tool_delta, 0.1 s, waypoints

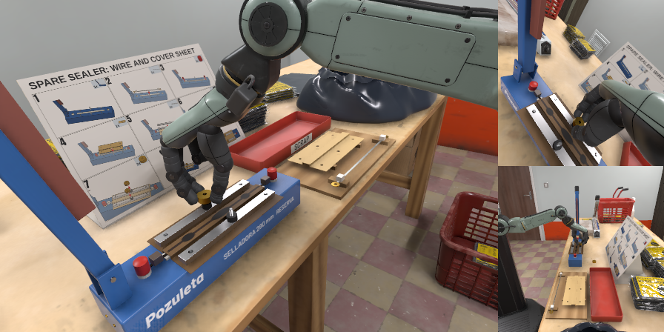R -91 252 392, 1 100 1, -94 0 35, 17, tips 20 38 149, 30 73 150, 8 74 150, -13 50 69. Base. Camera 352, -4 48 88, 100 9 0

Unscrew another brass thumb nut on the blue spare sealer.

R500501500500501445485t501515495i500493497m499495498r500501498 B500500500
